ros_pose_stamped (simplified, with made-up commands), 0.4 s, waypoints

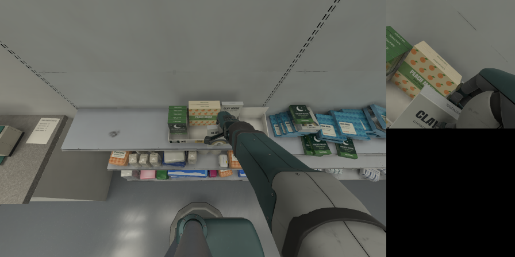R 55 530 334, 0 5 -100, 2 100 5, 16, tips 16 34 124, 22 63 125, 4 65 125. Base. Head 90 62. Camera -60 238 890, 0 47 -88, 100 0 0
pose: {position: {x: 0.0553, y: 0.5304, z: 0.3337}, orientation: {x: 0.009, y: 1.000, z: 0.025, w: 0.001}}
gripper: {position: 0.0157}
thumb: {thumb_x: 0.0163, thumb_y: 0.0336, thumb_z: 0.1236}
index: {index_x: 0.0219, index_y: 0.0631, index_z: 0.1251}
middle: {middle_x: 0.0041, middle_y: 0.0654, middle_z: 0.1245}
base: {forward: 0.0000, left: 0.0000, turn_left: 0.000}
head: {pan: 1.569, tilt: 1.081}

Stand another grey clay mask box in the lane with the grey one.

pose: {position: {x: 0.0548, y: 0.5296, z: 0.3340}, orientation: {x: 0.008, y: 1.000, z: 0.024, w: 0.001}}
gripper: {position: 0.0014}
thumb: {thumb_x: 0.0197, thumb_y: 0.0556, thumb_z: 0.1146}
index: {index_x: 0.0198, index_y: 0.0480, index_z: 0.1198}
middle: {middle_x: 0.0039, middle_y: 0.0606, middle_z: 0.1229}
base: {forward: 0.0806, left: 0.0000, turn_left: 0.000}
head: {pan: 1.567, tilt: 1.081}
